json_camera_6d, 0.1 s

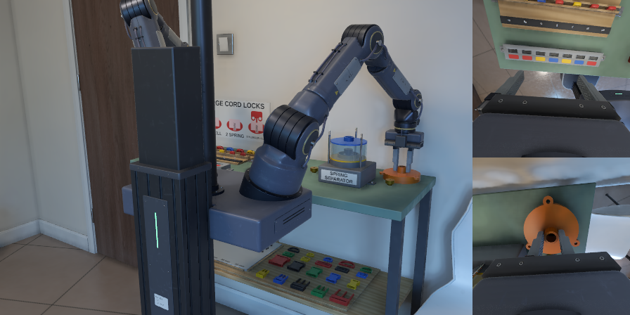R 545 33 1484, 2 97 25, 81 13 -57, 30. L -205 -168 1696, 2 97 24, 81 13 -57, 110. Base. Camera 442, -2 -97 -24
{"right": {"position": [0.545, 0.033, 1.484], "rotation": [0.582, -0.210, 0.786, 0.813, 0.130, -0.567], "gripper": 0.030}, "left": {"position": [-0.205, -0.168, 1.696], "rotation": [0.584, -0.206, 0.785, 0.811, 0.126, -0.571], "gripper": 0.110}, "base": [0.000, 0.000, 0.000]}

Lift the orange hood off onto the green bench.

{"right": {"position": [0.545, 0.033, 1.484], "rotation": [0.582, -0.210, 0.786, 0.813, 0.129, -0.567], "gripper": 0.044}, "left": {"position": [-0.205, -0.168, 1.696], "rotation": [0.584, -0.207, 0.785, 0.811, 0.126, -0.571], "gripper": 0.110}, "base": [0.000, 0.000, 0.000]}
